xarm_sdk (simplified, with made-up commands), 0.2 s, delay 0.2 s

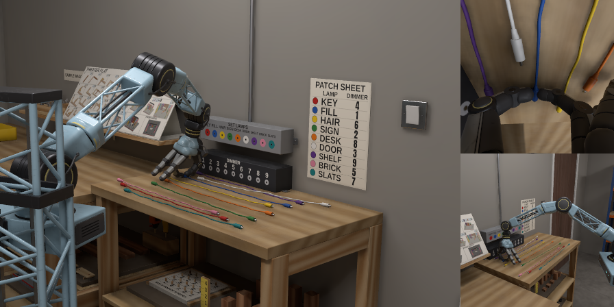R 918 5 5, 3 24 -97, -90 42 8, 4, tips 0 -18 157, 30 129 152, 0 9 160, -30 123 158. Base. Camera -1297 -1089 573, 91 37 -19, 38 -93 1
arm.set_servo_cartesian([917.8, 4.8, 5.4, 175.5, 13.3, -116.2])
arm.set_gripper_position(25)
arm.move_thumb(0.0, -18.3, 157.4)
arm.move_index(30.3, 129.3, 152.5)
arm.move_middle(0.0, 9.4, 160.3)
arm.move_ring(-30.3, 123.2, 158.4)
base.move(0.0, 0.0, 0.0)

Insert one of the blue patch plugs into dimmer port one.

arm.set_servo_cartesian([917.2, 4.7, 8.3, 175.4, 13.3, -116.2])
arm.set_gripper_position(0)
arm.move_thumb(0.0, 4.5, 141.9)
arm.move_index(30.3, 126.7, 154.9)
arm.move_middle(0.0, -25.6, 130.3)
arm.move_ring(-30.3, 126.2, 155.4)
base.move(0.1, 0.0, 0.0)
